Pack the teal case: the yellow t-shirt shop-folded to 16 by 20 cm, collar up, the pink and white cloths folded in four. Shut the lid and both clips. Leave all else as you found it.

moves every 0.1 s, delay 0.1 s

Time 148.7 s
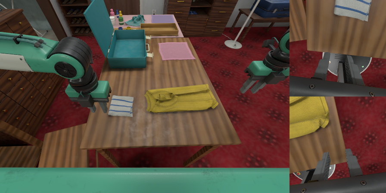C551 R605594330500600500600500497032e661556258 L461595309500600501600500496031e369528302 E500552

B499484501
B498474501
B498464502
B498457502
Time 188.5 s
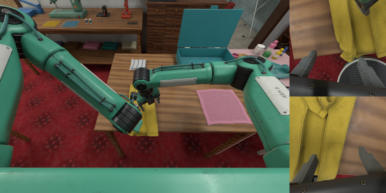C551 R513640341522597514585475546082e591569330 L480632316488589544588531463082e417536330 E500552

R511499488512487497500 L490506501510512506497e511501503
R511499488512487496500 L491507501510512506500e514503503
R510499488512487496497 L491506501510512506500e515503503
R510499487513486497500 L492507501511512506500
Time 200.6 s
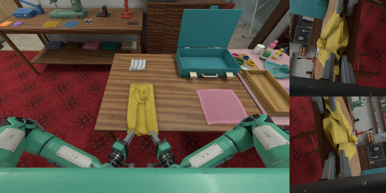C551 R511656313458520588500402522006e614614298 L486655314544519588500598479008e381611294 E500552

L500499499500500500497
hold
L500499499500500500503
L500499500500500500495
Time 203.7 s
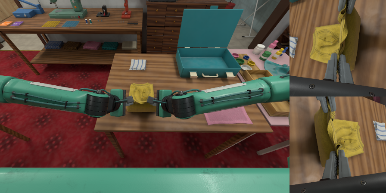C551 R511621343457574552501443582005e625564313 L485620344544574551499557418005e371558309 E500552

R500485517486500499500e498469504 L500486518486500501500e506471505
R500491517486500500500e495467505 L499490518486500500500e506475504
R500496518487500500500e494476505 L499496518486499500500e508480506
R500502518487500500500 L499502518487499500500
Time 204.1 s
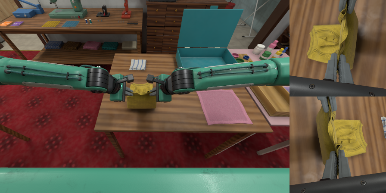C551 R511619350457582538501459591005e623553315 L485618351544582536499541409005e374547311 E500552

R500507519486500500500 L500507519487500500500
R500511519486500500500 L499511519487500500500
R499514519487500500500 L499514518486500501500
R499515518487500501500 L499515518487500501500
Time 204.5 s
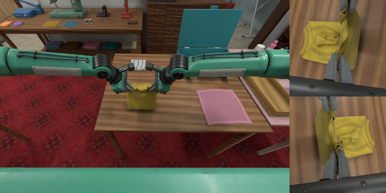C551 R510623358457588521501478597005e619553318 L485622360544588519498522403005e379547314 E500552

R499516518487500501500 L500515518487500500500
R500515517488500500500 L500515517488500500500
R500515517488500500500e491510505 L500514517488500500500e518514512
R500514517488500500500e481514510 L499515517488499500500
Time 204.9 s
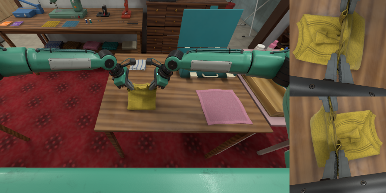C551 R510631368456590502502499600004e613559321 L485630369544590500498501400005e385554319 E500552

R499514517488500499500 L500514516488499500500
R499514516489500499500 L500514516489500500500
R499513515490500500500 L499512516490500500500
R500513514490500500500 L500512514490500501500
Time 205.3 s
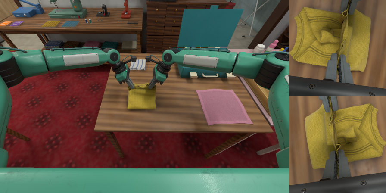C552 R510636374456589489501513599004e605565324 L485635375544589487499486401005e393560323 E500552

R500512514490501500500 L500511514490500501500
R500511513492501500500 L500511514492500500500e524513509
R499511512495500500500 L500511513496500500500e520510507
R499510512 L499510512e518510506
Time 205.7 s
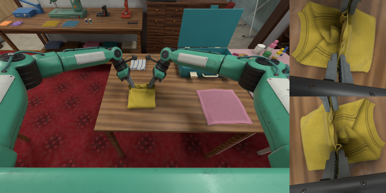C552 R510641380456587478501525597004e596570327 L485640381543587477498475403005e402565327 E500552

R500509511 L499509511e516510505
R500508511 L500508510
R500509510 L500509509
R500507508 L500506509
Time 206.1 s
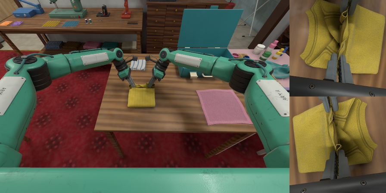C552 R509646386456587478501525597004e591574328 L484645387543587477498475403005e407569328 E500552

R500504504 L500503504500500500500
hold
hold
L500499499
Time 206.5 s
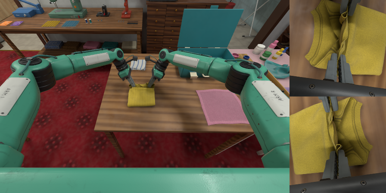C552 R509647387456587478501525597004e590574328 L484646388543587477498475403005e408570328 E500552

hold
hold
hold
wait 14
R500499501500500500510 L500499501500500500510
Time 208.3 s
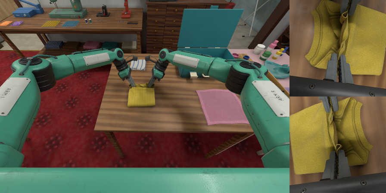C552 R509647387456587478502525597004e590574328 L484646388543587477498475403006e408570328 E500552

R500499503500500500517 L499499503500500500517
R500500504 L499500505
R500501506501500500505 L500501506501500500504
R500501509503500500500 L501502508503500500500
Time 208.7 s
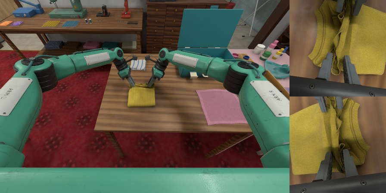C552 R509648390456587479501524597027e587575329 L484647391543587478498476403026e410571329 E500552

R500502511504500500500 L501502511504500500500
R500502513505500500500 L500501514505500500500
R501502515507500500500e491499502 L500501515507500500500
R501501516508500500500 L501501516508499500500
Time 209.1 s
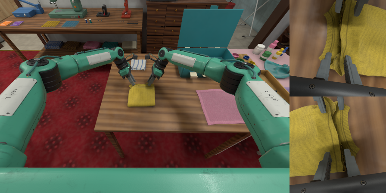C552 R510649395456589485501517598027e585575329 L484648397543589484498483402026e413572329 E500552

R500499517508500500500 L501500517508500500500e511500502
R501497516508500500500 L499497516508500500500
R502495515509500500500 L498495515510500500500
R504491512510500500500 L497491513510500500500
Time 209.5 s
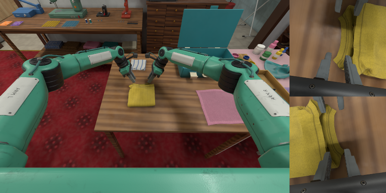C552 R510648404456590498501503600027e584574330 L484647405543590497498497400026e414571330 E500552

R504486510511500500500 L496486511510500500500
R506481507511501500500 L494481507511500499500
R507478505511501500500 L493478504511500499500
R508476502511500500500e519484497 L492476502510500500500e482483495
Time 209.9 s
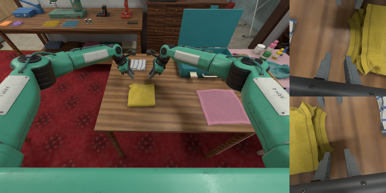C552 R513640407456589512502487599027e591570329 L481639408544589511499513401026e407567328 E500552

R509476499510500500500 L492477500510500500500
R509479498508500500500 L492480499508500500500
R506484498506500500500 L494484498507500500500
R503491499504500500500 L497491498
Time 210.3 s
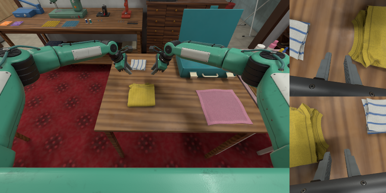C552 R516633407457587522502477597027e599563327 L479632408544587520499523403026e399560326 E500552

hold
hold
hold
hold
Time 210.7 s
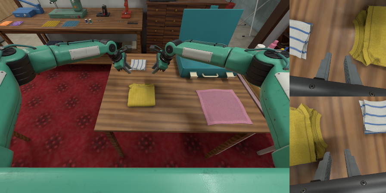C552 R516632407457587523501475597027e600563327 L478631408544587521499524403026e398559325 E500552

hold
hold
L501498498
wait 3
R504498493501500500500 L499499498499497500503
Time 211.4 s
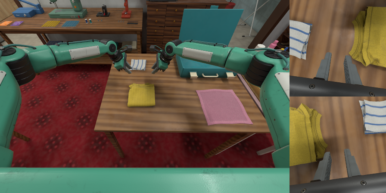C552 R516632407457587523501475597027e600563327 L479631408544587521499524403026e398559325 E500552

R508498487503500500504 L499499498498494501505
R511498483504500500500 L500499498498493502500
R512499481504500500500 L501499497498492502503
R513500479504500500500e519493491 L500500496497490502500
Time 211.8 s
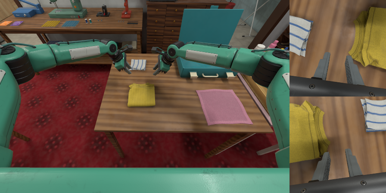C552 R519632402457586527501471596031e609561323 L478631408541589522506522403034e399557326 E500552

R513499477504500500505 L500500496496490502504
R513498474505500500500 L501499495495489502500
R515499472506500499504 L501501494495488502504
R515499470506500499500 L502499493496487503500e510491504
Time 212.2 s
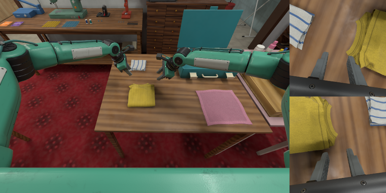C552 R525633391457584533502464593040e619558317 L479633406535591522522516404042e401555327 E500552

R515499469506501500504 L502500492495486503504e511490504
R514498467507501500500 L502500491495485503500e511492504
R513498466507500500504 L503500491494485503505e513492504
R512500464507500499500 L504501489494484503500
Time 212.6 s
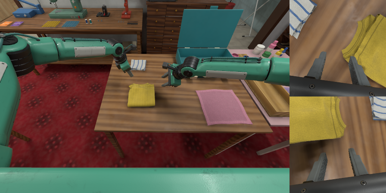C552 R531632378458581542502455589048e631558308 L479633403526594522541510409051e404549328 E500552

R512499464507500499505e521508479 L504500488494484503505
R510499462508500499500e521508478 L505501486494483503500
R508499461508500500503 L506501486494483503505
R505499461509501500500 L506501485494483503500
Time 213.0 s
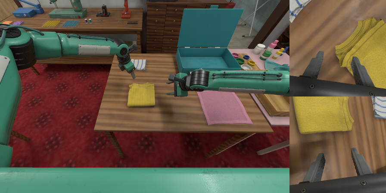C551 R536631362459576551502445584056e640562298 L482633398517597518562504422061e409544330 E500552

R504500461510501499500 L506503484493483503505
R502502459512500499500 L507503484493483503500
R501504457514500499500 L508502484494483503505e517496504
R501506457515501499500 L508502483494483503500e518495504
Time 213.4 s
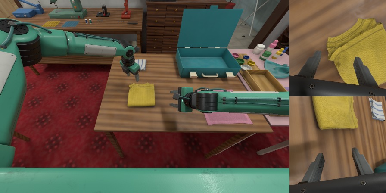C551 R538632345460567562502433574056e646572288 L485635392508599511580500440071e415542331 E500552

R500507457515501500503 L508502483494484503505
R499509460514501500500e502529483 L507503483494484503500
R498511464513501499503e499528487 L507503483494485503504
R497512470513501499500e496529488 L508504483496485502500
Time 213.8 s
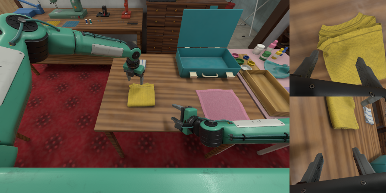C551 R538636327462553576502419558059e647584280 L488636385502600504592500462080e421541332 E500552

R496512474513500499500e495528488 L510506482498485501504
R495512479512500499500e493525493 L512508481499486500500
R494512484512501500503 L513511480499487500503
R492514489511501500500 L511514482500488500500
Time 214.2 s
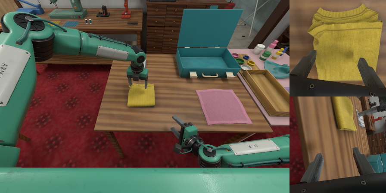C551 R536642317463539584501409542063e644596276 L493639377500600500598500483087e425541333 E500552

R489517490510500499500 L508515486500489500500
R487518491509500499500 L504514492500491499500
R487517493508501500500 L502514496500494499500
R488515495507501500500 L500515498
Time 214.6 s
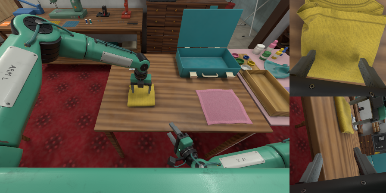C551 R532649313463527589501404529062e638608275 L497646373500600500600500498087e427544334 E500552

R490512496506500499500e486515504 L499514499
R495507498e492507504 L499509499
R498502499501500500500e497502502
hold
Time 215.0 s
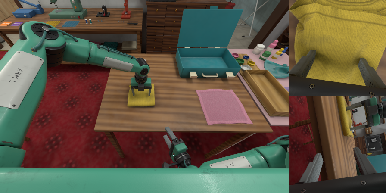C551 R529654312464520591500402522062e634612276 L497651372500600500600500499087e428547334 E500552

hold
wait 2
R498500500 L498499500
hold
hold
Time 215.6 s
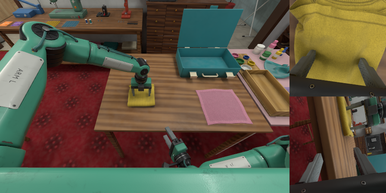C551 R529654312464520591501402522062e634612276 L497651373500600500600500499087e427547334 E500552

hold
L499500499
hold
L499501499
hold
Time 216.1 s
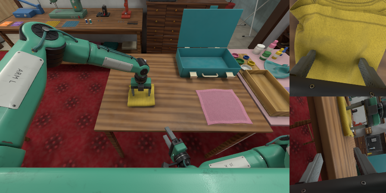C551 R529654312464520591501402522062e634612276 L497651373500600500600500499087e427547334 E500552

L499501499
L499501499
L499501499
hold
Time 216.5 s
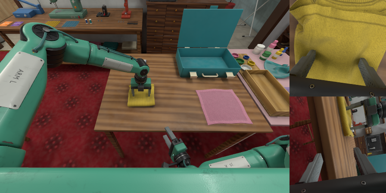C551 R529654312464520591501402522062e634612276 L497652373500600500600500499087e427548334 E500552

L499501497
L499501493
L499500490
L499500488
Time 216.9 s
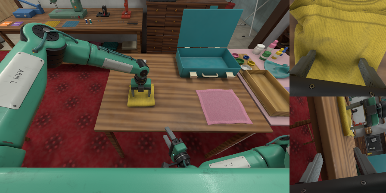C551 R529654312464520591501402522062e634612276 L496652371500600500600500499087e427547334 E500552

L499500485
L500500483
L500500482
L499500481
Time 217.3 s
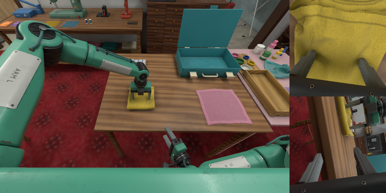C551 R529654312464520591501402522062e634612276 L497653364500600500600500499087e425545334 E500552

L498500479
L499500478
L499501477
L499501477
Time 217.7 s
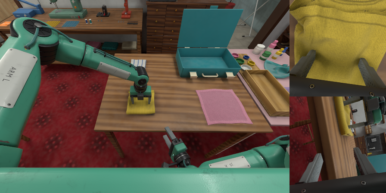C551 R529654312464520591501402522062e634612276 L496653355500600500600500499087e424543333 E500552

L499500476
L499500476
L499501476
L499501476
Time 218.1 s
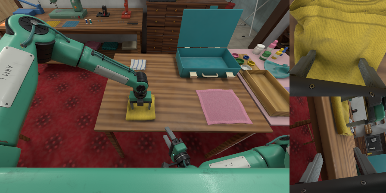C551 R529654312464520591501402522062e634612277 L496653345500600500600500499087e423542333 E500552

L499500477
L499500478
L499501480
L499501481
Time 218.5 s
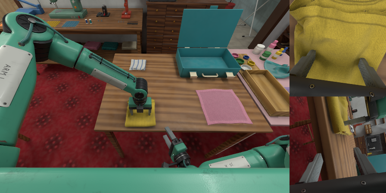C551 R529654312464520591501402522062e634612277 L496653337501600500600499499087e423541333 E500552

L499500483500500501500
L499501484
L499501486
L499500489
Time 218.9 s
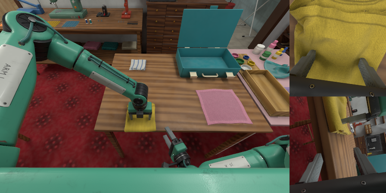C551 R529654312464520591501402522062e634612277 L496653331500600501600500499087e423540333 E500552

L499500492
L500501495
hold
hold
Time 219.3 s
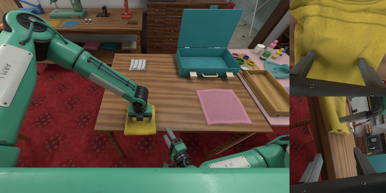C551 R529654312464520591501402522062e634612277 L496653328500600500600500499087e424540333 E500552

hold
R496499499 L498494500e492504499
R493499499 L497487501e484506498
R490499499 L495482502
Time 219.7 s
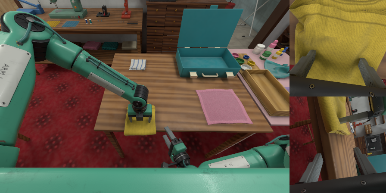C551 R527653312464520591501402522062e633613277 L495649328500600500600500499087e420541332 E500552

R488499499 L493479503500500500497
R487500499 L492479503
R486499500 L490478503
R485499500e486506508 L487478504
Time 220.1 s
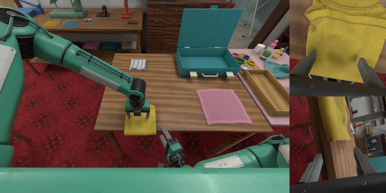C551 R522653312464520591501402522062e629617279 L492641330500600500600500499084e414536330 E500552

R483499499 L485478506499500500497
R482500500 L481477507
R481500500 L478477507500500500496
R481499499 L475476508
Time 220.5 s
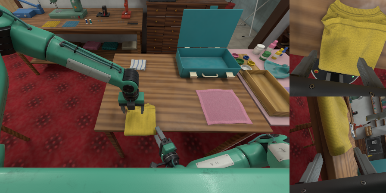C551 R515654313464520591500402522062e622621281 L485632333500600500600500499077e405530326 E500552

R482499499 L473478509500500500497e474487485
R481500499 L471479510
R481500499e481509507 L469481510
R482500499e482508507 L467484510
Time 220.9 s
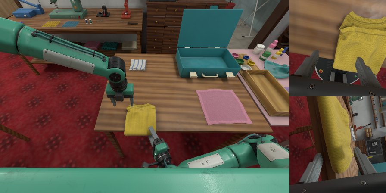C551 R507654313464520591500402522062e614626283 L472623337500600500600500499074e392525318 E500552

R483499500e483508505 L466486510500500500495
R485500499e485507504 L467489510
R486499499 L468491510
R487499500 L470493509500500501500
